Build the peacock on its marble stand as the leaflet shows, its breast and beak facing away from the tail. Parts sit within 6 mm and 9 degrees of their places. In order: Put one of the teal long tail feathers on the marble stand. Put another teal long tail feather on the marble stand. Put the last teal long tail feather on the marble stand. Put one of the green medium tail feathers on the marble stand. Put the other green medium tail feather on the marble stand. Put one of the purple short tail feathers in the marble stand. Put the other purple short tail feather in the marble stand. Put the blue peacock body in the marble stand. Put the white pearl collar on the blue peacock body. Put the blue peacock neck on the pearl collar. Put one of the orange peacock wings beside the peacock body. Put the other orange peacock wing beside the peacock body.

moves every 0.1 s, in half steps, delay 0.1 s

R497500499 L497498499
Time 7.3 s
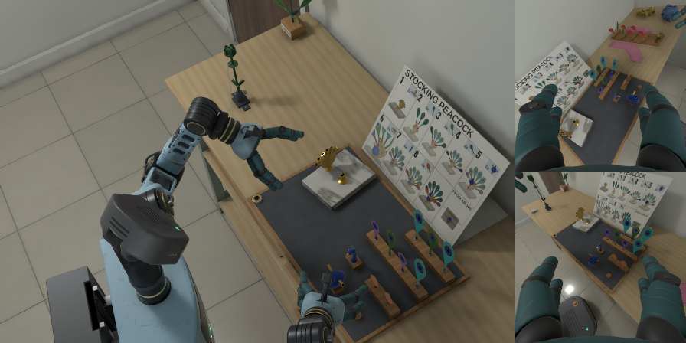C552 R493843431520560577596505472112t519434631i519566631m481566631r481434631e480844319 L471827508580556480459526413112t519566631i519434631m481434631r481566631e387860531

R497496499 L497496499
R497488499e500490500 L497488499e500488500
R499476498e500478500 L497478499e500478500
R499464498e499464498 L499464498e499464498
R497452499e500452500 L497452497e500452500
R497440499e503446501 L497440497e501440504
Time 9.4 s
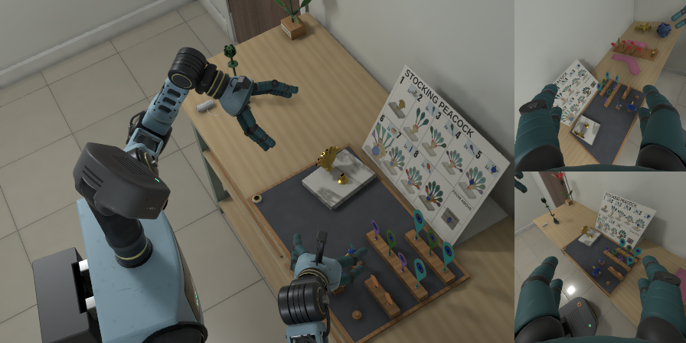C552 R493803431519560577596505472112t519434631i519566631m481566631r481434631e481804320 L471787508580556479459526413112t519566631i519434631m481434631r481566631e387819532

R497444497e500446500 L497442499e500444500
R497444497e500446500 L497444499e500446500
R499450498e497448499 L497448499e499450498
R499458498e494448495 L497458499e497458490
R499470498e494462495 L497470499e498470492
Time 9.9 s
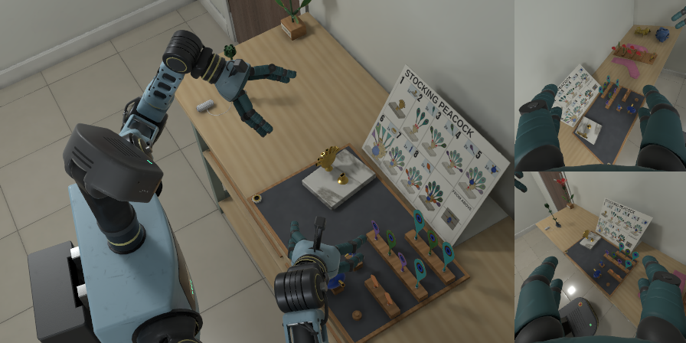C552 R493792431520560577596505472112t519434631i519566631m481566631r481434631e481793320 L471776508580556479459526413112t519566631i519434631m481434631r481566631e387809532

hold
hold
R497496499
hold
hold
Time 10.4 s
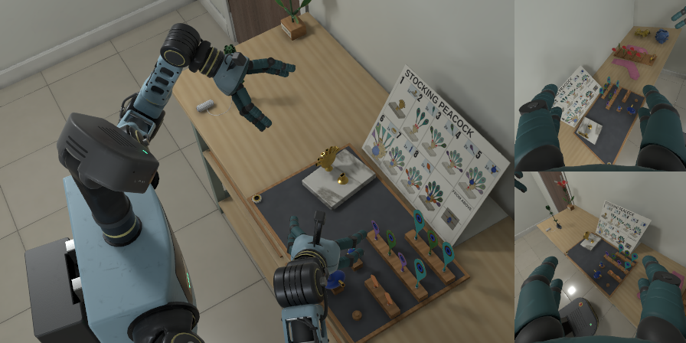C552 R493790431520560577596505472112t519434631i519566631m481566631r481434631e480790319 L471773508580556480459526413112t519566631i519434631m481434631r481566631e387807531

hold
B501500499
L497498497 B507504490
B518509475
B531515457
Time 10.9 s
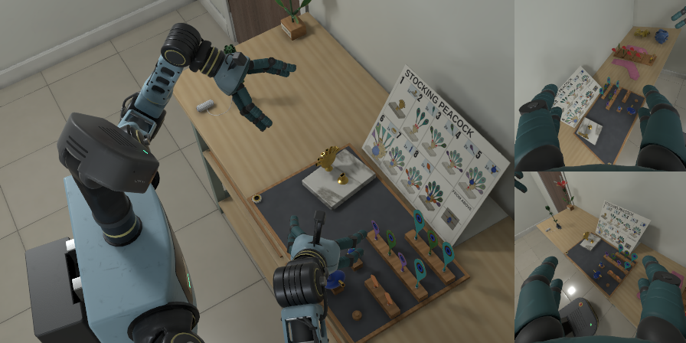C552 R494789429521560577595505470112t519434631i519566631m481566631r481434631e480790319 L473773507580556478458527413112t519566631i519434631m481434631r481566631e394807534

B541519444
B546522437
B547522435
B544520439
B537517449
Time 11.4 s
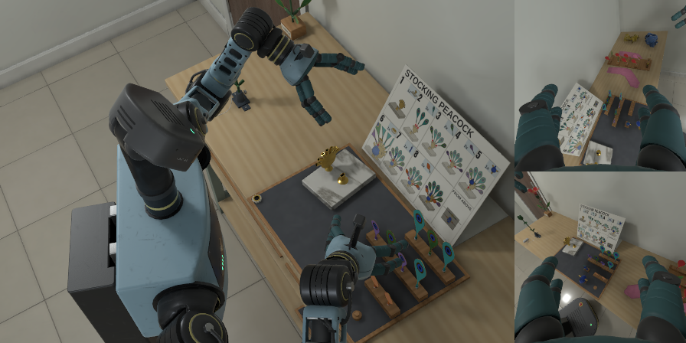C552 R516790426537561570586505450112t519434631i519566631m481566631r481434631e477790319 L513774506573556461440526425112t519566631i519434631m481434631r481566631e441807548

B526512465
B513506482
hold
hold
hold
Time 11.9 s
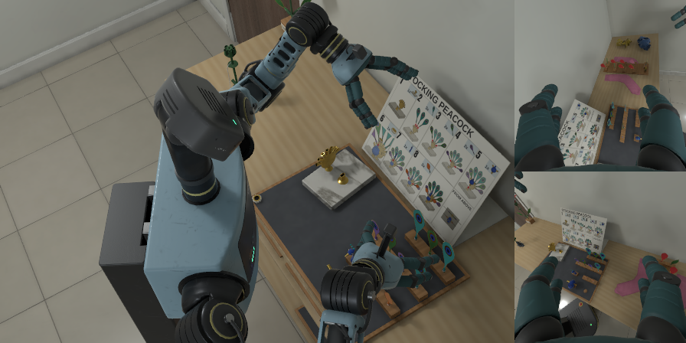C552 R524789421543560567582505443112t519434631i519566631m481566631r481434631e476790319 L528773501569556455433526430112t519566631i519434631m481434631r481566631e455807549

hold
hold
hold
hold
hold
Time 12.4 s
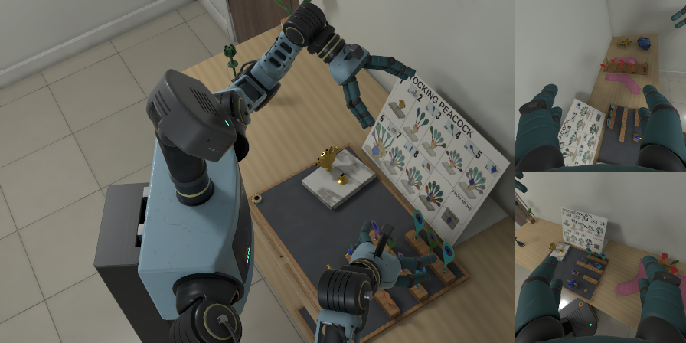C552 R524790421543560567582505443112t519434631i519566631m481566631r481434631e476790319 L528774501569556455433526430112t519566631i519434631m481434631r481566631e455807550

R497512505503500503500 L494508502t500498500i500503500m500503500r500497500
R507530515504502507500 L500522506t500488500i500512500m500512500r500488500
R521550527509502514500 L511538513499502503500t500488500i500512500m500512500r500488500
R532562536513504521500 L517548522497506503500t500489500i500511500m500511500r500489500
R535574544519504528500 L519560528497508503500t500489500i500511500m500511500r500489500
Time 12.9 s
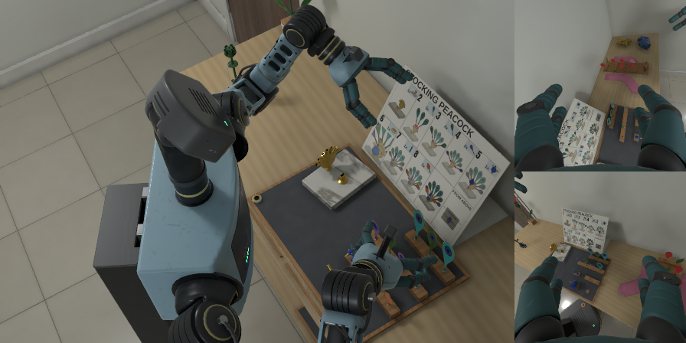C552 R526795424541560569581511442112t519434631i519566631m481566631r481434631e477795322 L528777503569556454433526431095t519555631i519444631m481444631r481556631e453811547

R533580546523506533500 L520572531497512503500t500489500i500511500m500511500r500489500
R528588548524506536500 L519584534497514503500t500489500i500511500m500511500r500489500
R521596548525506540500 L520592536497516503500t500489500i500511500m500511500r500489500
R513602548525506540500 L521600533495516504500t500489500i500511500m500511500r500489500
R506606546525506540500 L522604531495516504500t500489500i500511500m500511500r500489500
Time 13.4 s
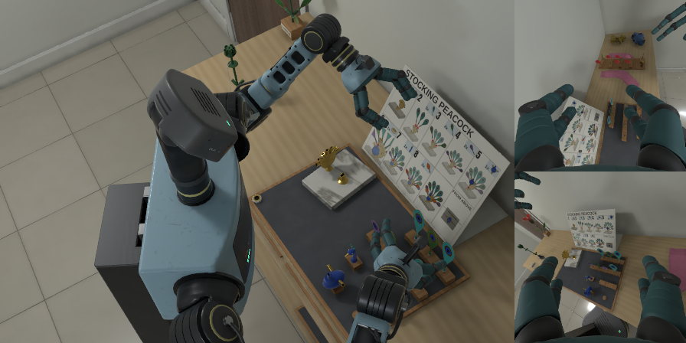C552 R532813434528557577572540444112t519434631i519566631m481566631r481434631e478806330 L533794509563556446426522437064t519539631i519459631m481459631r481541631e446820540

R497608545525506540500 L520606525495514506500t500488500i500511500m500511500r500489500
R490608541527506540500 L517608522494512508500t500488500i500512500m500512500r500488500
R478608536527508540500 L514608517495510512500t500489500i500512500m500512500r500488500
R470604530527510540500 L511608513496508514500t500494500i500507500m500507500r500493500
R460600527527510538500 L509608510497506516500t500496500i500506500m500506500r500494500
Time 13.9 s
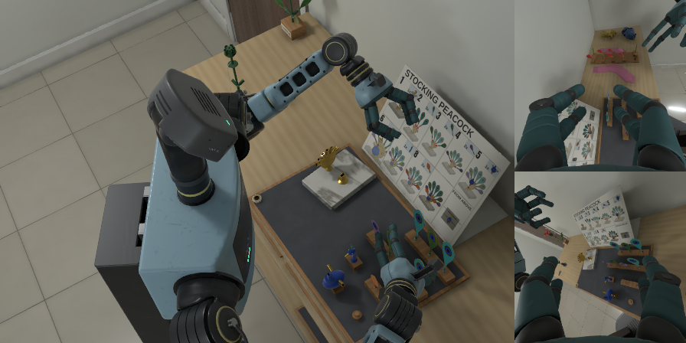C552 R531835443516547587554569452112t519434631i519566631m481566631r481434631e472818337 L538816514554557437419515444031t519522631i519475632m481475632r481525632e443823535

R455596523527510538500e452540521 L509608508497506516500t500496499i500505499m500505499r500495499
R449590518527512538500 L509610503497506516500t500492497i500512496m500512496r500488496
R445584513527512538500 L509610501496506514500t500500499i500502500m500502500r500498500
R440578508525512538500 L508610498497504511500t500502500
R437574505524510536500 L507608496499504509500
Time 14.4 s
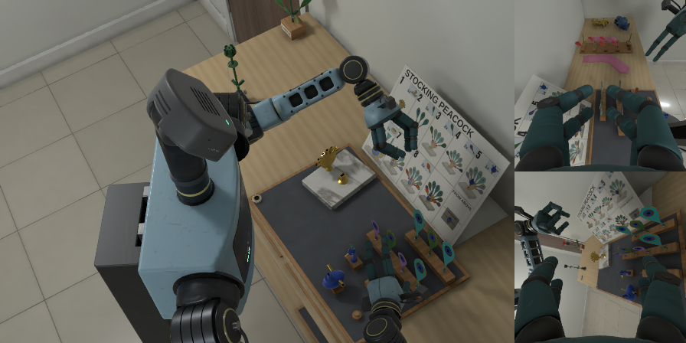C552 R521854448512533594529589465112t519434631i519566631m481566631r481434631e461826342 L540840516544560433415504448017t519517630i519483630m481483630r481517630e444825533

R435568501523508533500 L506608494500504506500t500502501
R437560499520508529500 L506610492499504504500i500499500m500499500r500501500
R445552498515506522500 L507610489
R456542499509504516500 L510608484501500502500
R470528499505502509500 L512608479
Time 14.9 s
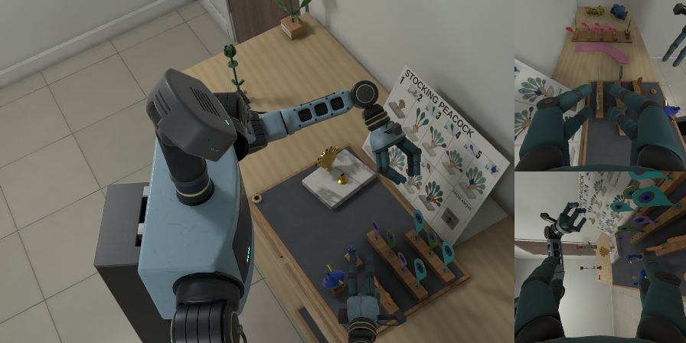C552 R509867449512521597507597478112t519434631i519566631m481566631r481434631e449831347 L542863514540560431413500450024t519520631i519480631m481480631r481520631e448828529

L514604477
L515596474
L517586474
L516572472
L514560472
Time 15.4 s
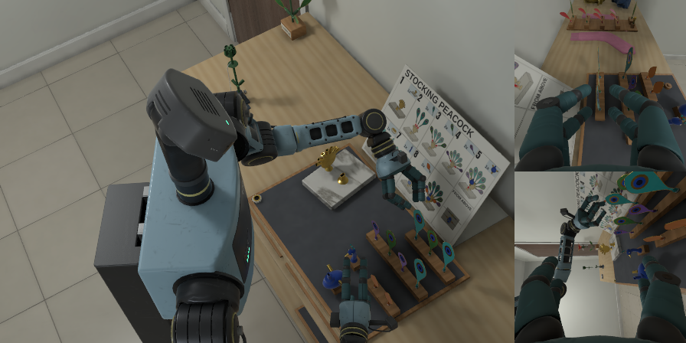C552 R507869449512520597504598479112t519434631i519566631m481566631r481434631e447831347 L545884510540560431413499450024t519520631i519480631m481480631r481520631e455830523

L511544476
L509532481
L504518486
hold
hold
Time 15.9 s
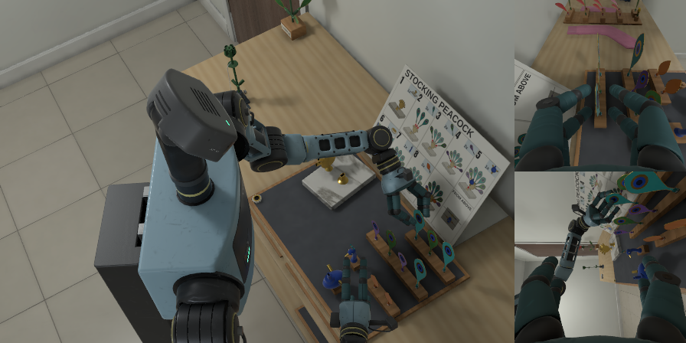C552 R507869449512520597504598479112t519434631i519566631m481566631r481434631e447831347 L548892506540561431413500450024t519520631i519480631m481480631r481520631e459830520

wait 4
L497498499
R497498499
hold
hold
hold
L497498499t500495500i500505500m500505500r500495500
L495498497502500499500
Lt500495500i500505500m500505500r500495500
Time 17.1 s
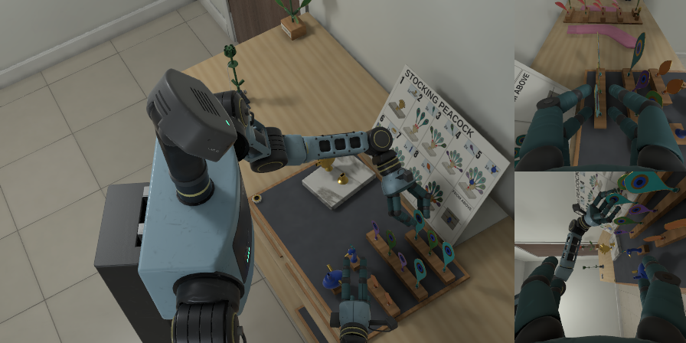C552 R507869449511520597504598479112t519434631i519566631m481566631r481434631e447831347 L548892505540561431414500450018t519517631i519483631m481483631r481517631e458830520

L497498497t500495500i500505500m500505500r500495500
Lt500495500i500505500m500505500r500495500
Lt500495500i500505500m500505500r500495500
Lt500495500i500505500m500505500r500495500
Lt500495500i500505500m500505500r500495500
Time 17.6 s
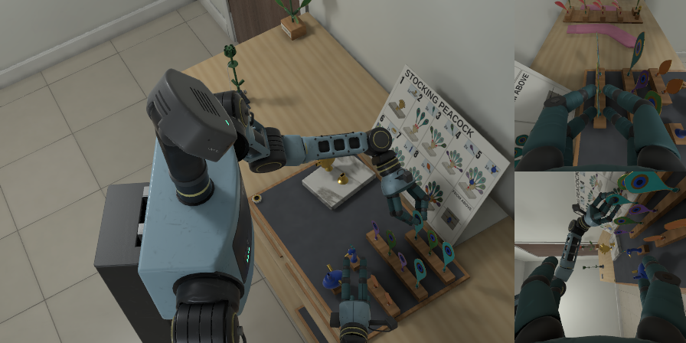C552 R507869449511520597504598479112t519434631i519566631m481566631r481434631e447831347 L548892505540561432414500450004t519510631i519489631m481489631r481511631e458831520

Lt500495500i500505500m500505500r500495500
Lt500496500i500505500m500505500r500495500
Lt500497498i500506497m500506497r500495497
Lt500493496i500512494m500511494r500489494
Lt500490494i500516491m500515491r500485491
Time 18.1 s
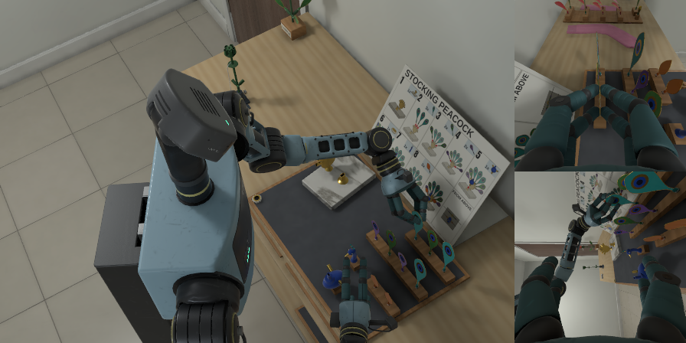C552 R507869449511520597504598479112t519434631i519566631m481566631r481434631e447831347 L548892505540561432414500450000t519506631i519493631m481493631r481507631e458831520

hold
L497494499m500514493r500486493
L497484499t500491496
L497470499
L497456499
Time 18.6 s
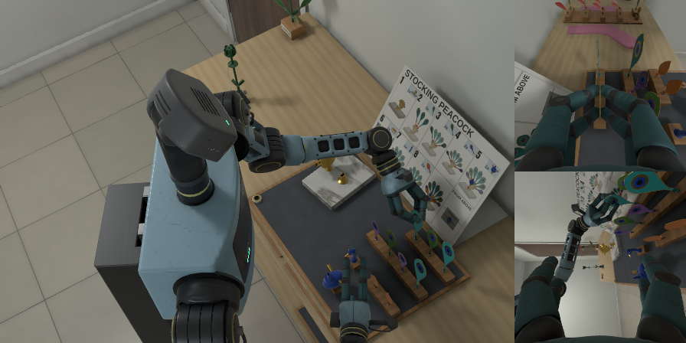C552 R507869449511520597504598479112t519434631i519566631m481566631r481434631e447831347 L548890505540561432414500450000t519506630i519494631m481494630r481506630e457831520

L495450504501496502500
L493450511501488502500
L490452520499480504500
L485456526500472506500
L483460533500466508500
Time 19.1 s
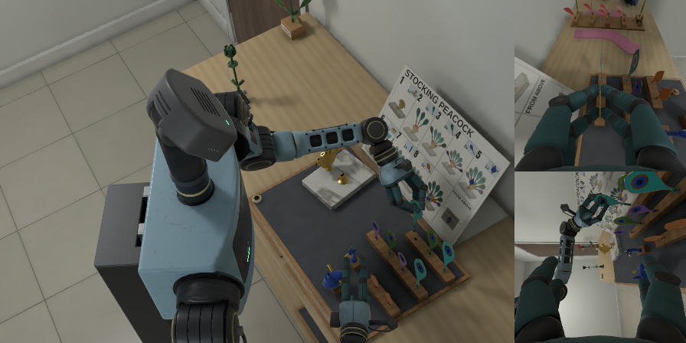C552 R507869449511520597504598479112t519434631i519566631m481566631r481434631e447831347 L546880508545563436419499442000t519506630i519494631m481494630r481506630e449831522

L480464536503460510500
L478466538503458510500
L477466541503456510500
L476468543503454510500
L473470546503454510500
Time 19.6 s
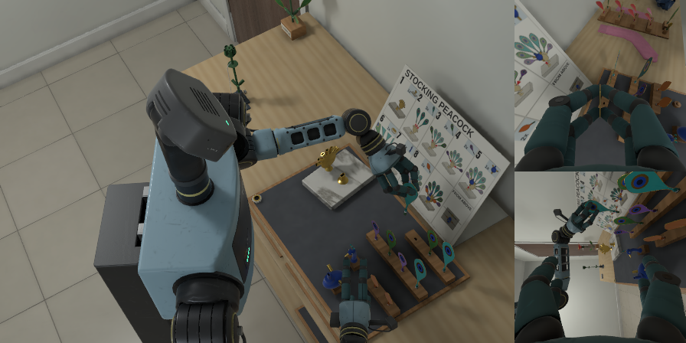C552 R507869449511520597504598479112t519434631i519566631m481566631r481434631e447831347 L543873517557568453440495420000t519506630i519494631m481494630r481506630e438831522

L472474551505454509500
L469474554505454509500
L468476558504454511500
L465478561504454511500
L462482564504454511500
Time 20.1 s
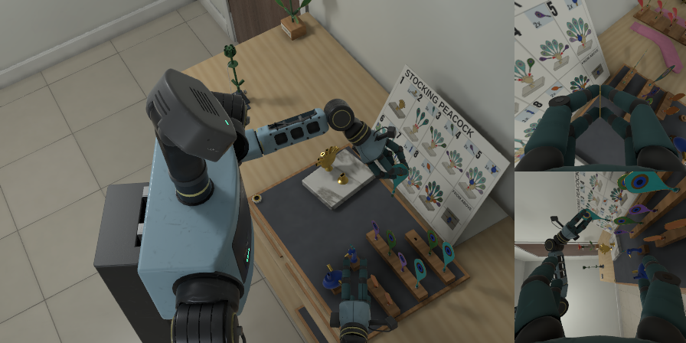C552 R507869449511520597504598479112t519434631i519566631m481566631r481434631e447831347 L537868529563573475470494405000t519506630i519494631m481494630r481506630e429831520

L460482567504454511500
L457484570502454512500
L456486573502454512500
L452488574500454513500
L450490574500454513500
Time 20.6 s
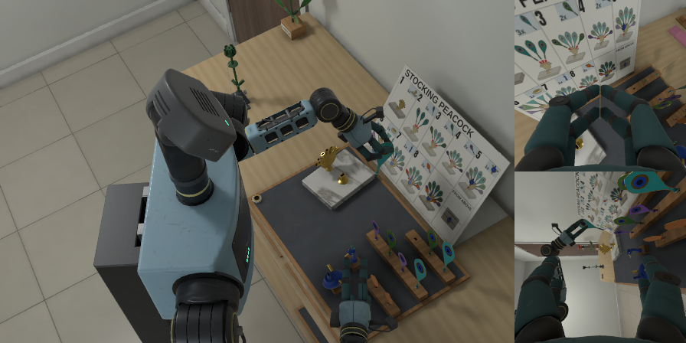C552 R507869449511520597504598479112t519434631i519566631m481566631r481434631e447831347 L528866545561579497503494400000t519506630i519494631m481494630r481506630e424831517

L451490576500454513500
L450492574502454512500
L448494575502454512500
L448496575502454512500
L448496573500456513500
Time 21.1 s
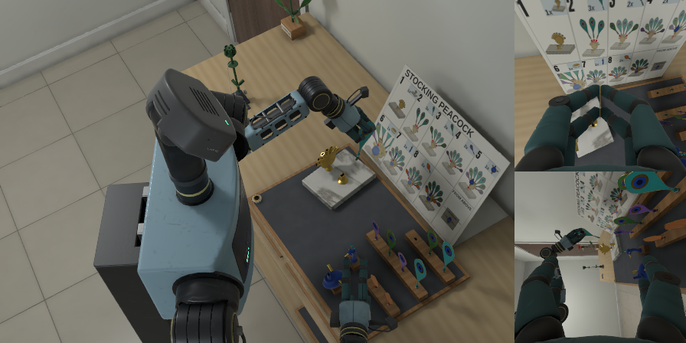C552 R507869449511520597504598479112t519434631i519566631m481566631r481434631e447831347 L518864561552584516536496407000t519506630i519494631m481494630r481506630e424831516

L449498571501458510500
L450500566501464510500
L453502559500470508500
L460504546502478508500
L468508533502484506500
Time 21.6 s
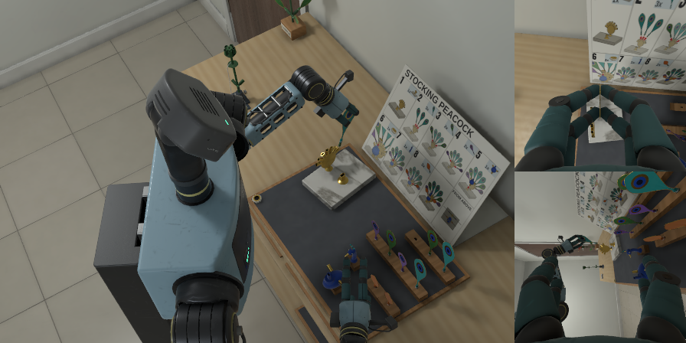C552 R507869449511520597504598479112t519434631i519566631m481566631r481434631e447831347 L508865576541587528558499419000t519506630i519494631m481494630r481506630e425831516

L478508517
hold
L494502502
L496500499500498500500
hold
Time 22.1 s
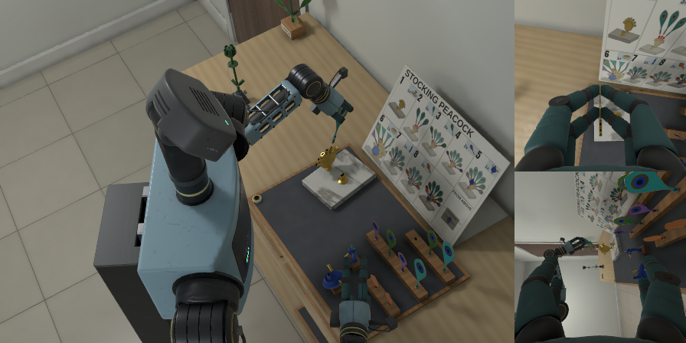C552 R507869449511520597504598479112t519434631i519566631m481566631r481434631e447831347 L506866578539587530561500421000t519506630i519494631m481494630r481506630e424831516

L497498499
hold
L499502496502498499500
L498506494502496499500
L496508493
L496510493
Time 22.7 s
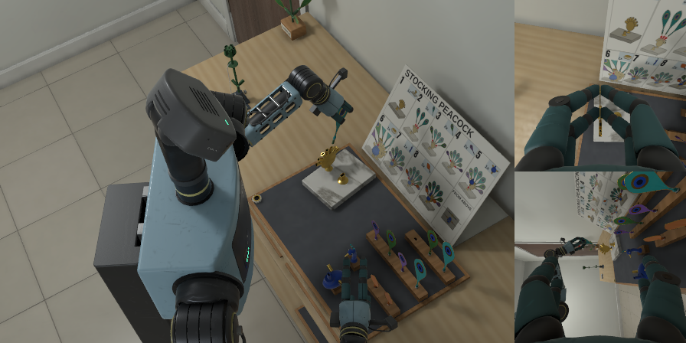C552 R507869449511520597504598479112t519434631i519566631m481566631r481434631e447831347 L506867578538587531563500422000t519506630i519494631m481494630r481506630e424831515

L494510495
L494510495
L494508495
L494510495
L494510495
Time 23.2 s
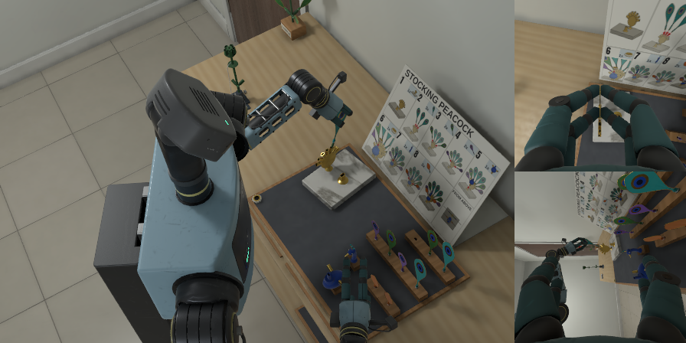C552 R507869449511520597504598479112t519434631i519566631m481566631r481434631e447831347 L505869577538587531563500422000t519506630i519494631m481494630r481506630e424832514

L494512494
L494512494
L494514494
L494510495
L494508495
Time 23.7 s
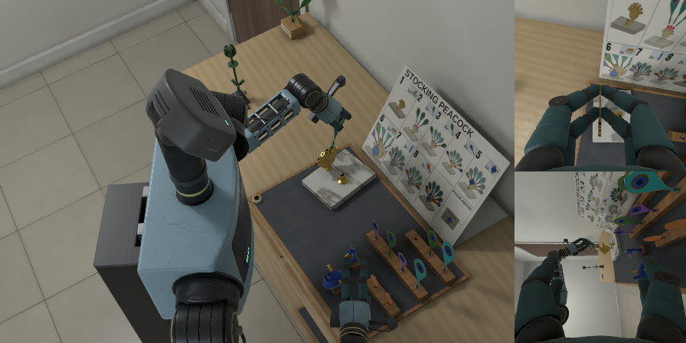C552 R507869449511520597504598479112t519434631i519566631m481566631r481434631e447831347 L504872576538587531563500422000t519506630i519494631m481494630r481506630e423832512

hold
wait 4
Lt500496498i500508496m500507497r500493497
Lt499500500i500499500m500500501r500501500
Lt500502500i500498500m500498500r500502500
Lt500504500i500496500m500496500r500504500
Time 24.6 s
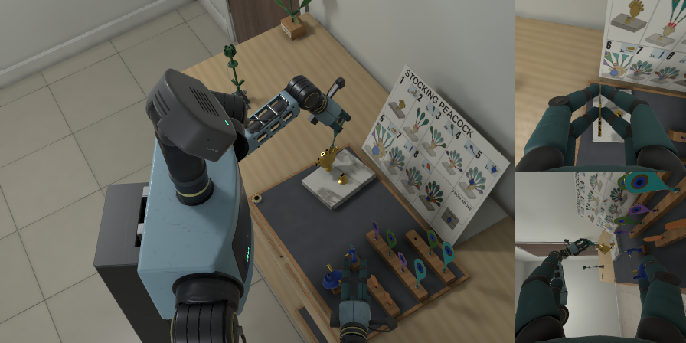C552 R507869449511520597504598479112t519434631i519566631m481566631r481434631e447831347 L504873576538587531563500422000t518507631i519492631m481493631r481507631e423832512

Lt500511500i500490500m500489499r500510500
Lt500513500i500488500m500487500r500512500
Lt500509500i500491500m500490500
Lm500495500r500505500
hold
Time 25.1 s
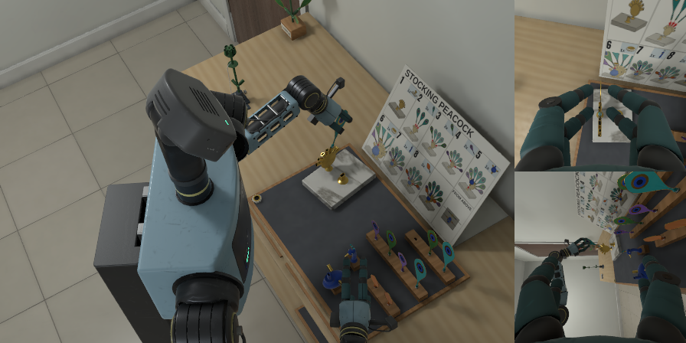C552 R507869449511520597504598479112t519434631i519566631m481566631r481434631e447831347 L504873576538587531563500422022t518520631i519481631m481481631r481519631e423832512

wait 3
L497490497
L492474494
L489456487500502500500
L488438476500504500500e481492506
L495434464500512500500
